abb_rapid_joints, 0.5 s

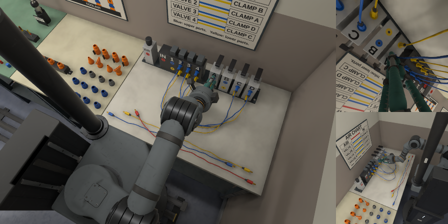R joints 7 -98 76 89 18 -58 105, 211 633 100, 1 90 -43, 0 -43 -90, 15. Torso joints 876. Base. Camera 304 59 979, -22 35 -91, 90 43 -5
MoveAbsJ [6.5,-97.9,75.6,88.9,17.9,-57.5,104.5], vmax, fine, tool0;
g_MoveTo 14.6;
Set_torso [876.3];
Set_base [0.0,0.0,0.0];

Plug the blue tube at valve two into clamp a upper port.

MoveAbsJ [6.5,-97.8,75.7,88.9,17.8,-57.5,104.6], vmax, fine, tool0;
g_MoveTo 26.7;
